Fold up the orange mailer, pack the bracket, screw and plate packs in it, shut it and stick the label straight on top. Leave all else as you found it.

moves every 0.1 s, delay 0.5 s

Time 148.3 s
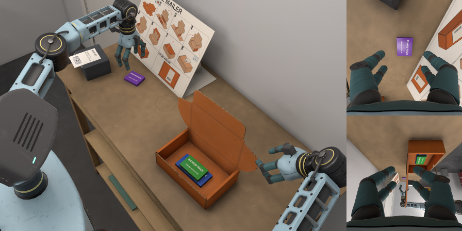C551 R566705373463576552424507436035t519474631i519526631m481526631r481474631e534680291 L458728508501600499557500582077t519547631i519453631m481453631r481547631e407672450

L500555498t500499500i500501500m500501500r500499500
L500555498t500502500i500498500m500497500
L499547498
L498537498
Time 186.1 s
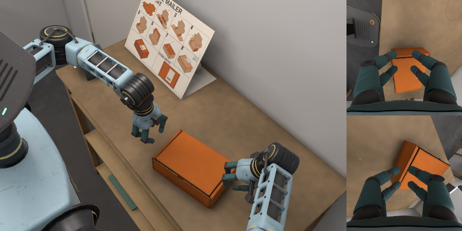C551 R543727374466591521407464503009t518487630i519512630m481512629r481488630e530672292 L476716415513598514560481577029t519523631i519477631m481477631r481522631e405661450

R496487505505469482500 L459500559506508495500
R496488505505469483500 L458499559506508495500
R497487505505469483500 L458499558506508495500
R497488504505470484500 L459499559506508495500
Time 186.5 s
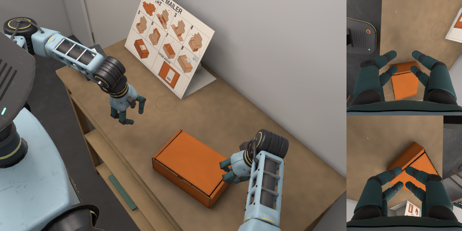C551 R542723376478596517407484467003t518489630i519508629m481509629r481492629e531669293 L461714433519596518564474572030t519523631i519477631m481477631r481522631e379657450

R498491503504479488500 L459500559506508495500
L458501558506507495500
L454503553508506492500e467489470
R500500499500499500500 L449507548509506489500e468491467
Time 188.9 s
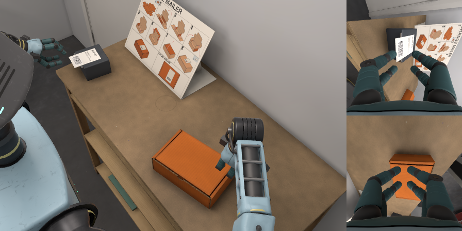C551 R541717379498598519438514423011t518486631i519514631m481513631r481487631e532665292 L387724509571557540549418529030t519523631i519477631m481477631r481523631e334666416

hold
hold
hold
L503510501502501497500t500498499i500504499m500503499r500496499e506516501
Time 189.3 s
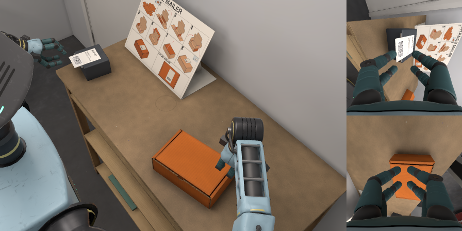C551 R541717379498598519438514423011t518486631i519514631m481513631r481487631e532665292 L387724509571557540549418529030t519523631i519477631m481477631r481523631e334666416

L506521504504500494500t500494499i500509498m500508498r500491498e511527503
L508529506505500492500t500495500i500505500m500504500r500496500
L509529506505500492500t499500500i500501500m500500501r500499500
L511523506504500494500t500497499i500505499m500505499r500495499e519532504
L513515506502500497500t500499500i500501500m500501500r500499500e519531502
L515510506t500496499i500506498m500505498r500495498e520529501
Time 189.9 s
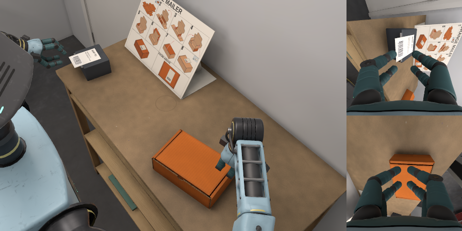C551 R541717379498598519438514423011t518486631i519514631m481513631r481487631e532665292 L387726509572556541548417528027t519522631i519479631m481478630r481521631e336670416

L515507506t500502501i500498501m500498501r500502501e519525502
L511505504t500501501i500497501r500503501e514517502
Le508509501
Lm500499501
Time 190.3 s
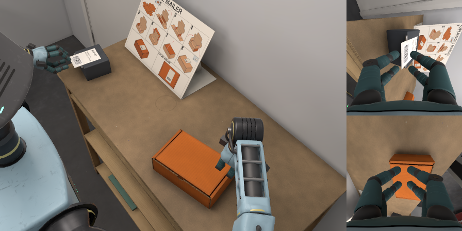C551 R541717379498598519438514423011t518486631i519514631m481513631r481487631e532665292 L391735512577547543541412523017t519518630i519484630m481483630r481516630e342681417

Lt500495500i500504500m500504500r500496500
hold
Lt500495500m500505500
Lt500495500i500504500m500504500r500496500
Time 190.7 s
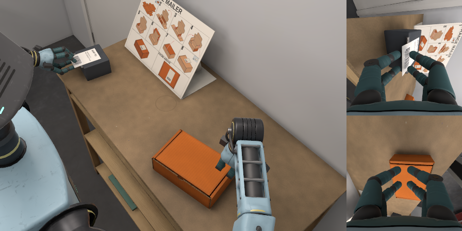C551 R541717379498598519438514423011t518486631i519514631m481513631r481487631e532665292 L395738514577547543541412523019t519518631i519483631m481482631r481517631e347687418

Lt500495500i500504500m500504500r500496500
Lt500495500i500504500m500504500
Lt500495500i500504500m500504500r500496500
Lt500495500i500504500m500504500r500496500
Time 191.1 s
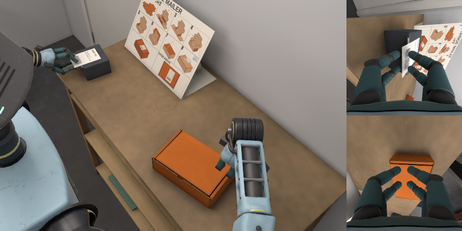C551 R541717379498598519438514423011t518486631i519514631m481513631r481487631e532665292 L395738514577547543541412523012t519514631i519486631m481485631r481514631e347687418

Lt500500499i500504500m500504500
Lt500501499i500499500m500499500r500496500
Lt500495498i500504498m500504498r500497499
Lt500491497i500508496m500508496r500493496
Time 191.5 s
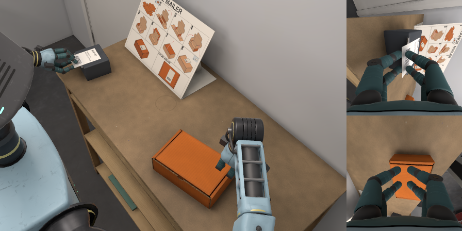C551 R541717379498598519438514423011t518486631i519514631m481513631r481487631e532665292 L395738514577547543541412523001t519508631i519490631m481490631r481510631e347687418

Lt500489496i500513494m500514494r500489494
hold
Lm500512494
L500495499
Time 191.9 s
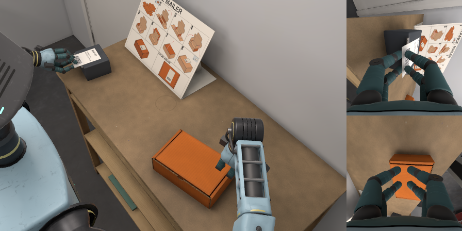C551 R541717379498598519438514423011t518486631i519514631m481513631r481487631e532665292 L395738514577547543541412523000t519508631i519491631m481491631r481508631e347687418

L501487499
L502478500
L504471501
L503460501499500502500
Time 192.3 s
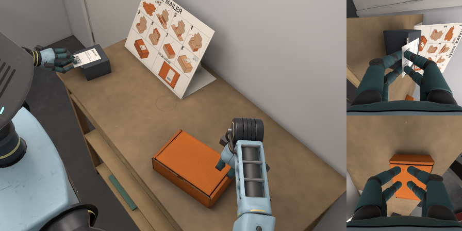C551 R541717379498598519438514423011t518486631i519514631m481513631r481487631e532665292 L395737514577547543541412523000t519506631i519493630m481493631r481506630e347687418

L501448501496500507500
L506445493493498511500e478456503
L517451482491494513500e478453499
L530462468489489514500e480453495
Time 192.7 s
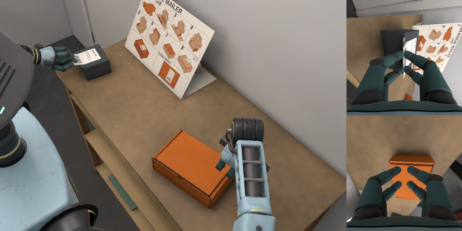C551 R541717379498598519438514423011t518486631i519514631m481513631r481487631e532665292 L396732515577547543541412523000t519505631i519493630m481494630r481506630e344685417

L541473457488485513500e484455495
L548480449488483512500e492461501
L551485445488481512500e500469509
L551486445488480512500e508480518
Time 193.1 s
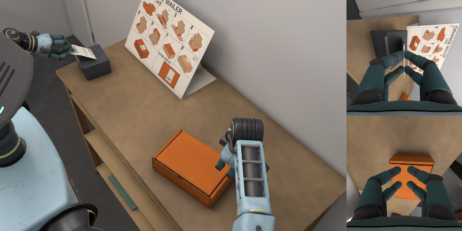C551 R541717379498598519438514423011t518486631i519514631m481513631r481487631e532665292 L397716513570558542549418531000t519505631i519493630m481494630r481506630e337672418

R500500499 L551487446489479512500e518488529
L549487447490481511500
L547489447492485509500
L546492447494492507500
